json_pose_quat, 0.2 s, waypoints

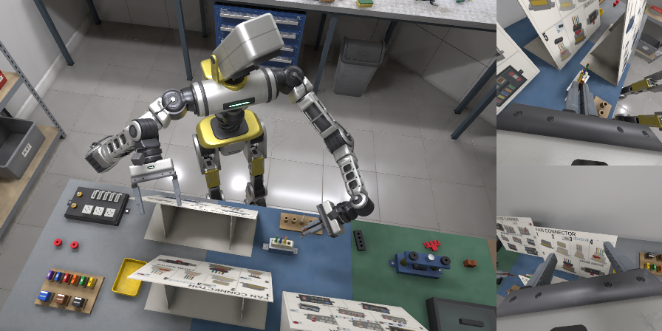R 455 -331 419, 82 -4 -57, -5 -100 0, 89. L 563 102 172, -6 -78 -63, -100 7 0, 6. Base. Camera 895 -248 1229, -51 19 -84, 31 95 3
{"right": {"position": [0.455, -0.331, 0.419], "rotation": [0.012, 0.886, -0.021, 0.463], "gripper": 0.089}, "left": {"position": [0.563, 0.102, 0.172], "rotation": [0.318, 0.614, -0.660, 0.293], "gripper": 0.006}, "base": [0.000, 0.000, 0.000]}

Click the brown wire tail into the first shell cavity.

{"right": {"position": [0.454, -0.331, 0.419]}, "left": {"position": [0.562, 0.075, 0.162], "rotation": [0.319, 0.613, -0.661, 0.293], "gripper": 0.000}}
